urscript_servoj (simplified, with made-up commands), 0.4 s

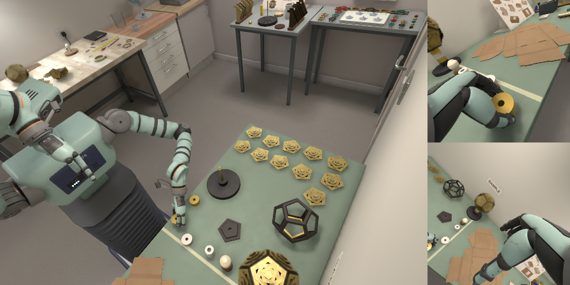R joints 152 51 -85 91 -108 113 -144, 405 -18 500, 0 0 -100, 100 0 0, 61, tips 13 -11 103, 13 89 104, 5 37 62. L joints 34 47 -32 117 78 -72 54, 448 102 34, -19 -37 -91, -89 46 0, 36, tips 13 -13 105, 18 -61 105, 3 -63 105. Torso joints 219. Base. Camera 942 -58 927, -50 47 -73, 79 59 -16
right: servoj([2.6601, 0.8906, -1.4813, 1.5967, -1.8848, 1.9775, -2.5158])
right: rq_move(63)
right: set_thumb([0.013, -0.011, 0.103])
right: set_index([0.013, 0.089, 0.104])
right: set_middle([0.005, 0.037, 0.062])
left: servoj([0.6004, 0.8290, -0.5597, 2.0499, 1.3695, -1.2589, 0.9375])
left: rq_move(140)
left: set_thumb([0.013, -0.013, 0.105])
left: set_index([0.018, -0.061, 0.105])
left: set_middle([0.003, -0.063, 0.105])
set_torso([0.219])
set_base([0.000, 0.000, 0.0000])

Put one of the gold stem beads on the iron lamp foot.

right: servoj([2.6641, 0.8904, -1.4817, 1.5936, -1.8844, 1.9804, -2.5192])
right: set_thumb([0.013, -0.010, 0.103])
right: set_index([0.014, 0.089, 0.104])
left: servoj([0.6273, 1.0321, -0.3945, 2.0341, 1.6950, -1.2992, 0.8251])
left: rq_move(187)
left: set_thumb([0.013, -0.022, 0.104])
left: set_index([0.018, -0.056, 0.105])
left: set_middle([0.003, -0.060, 0.104])
set_torso([0.218])
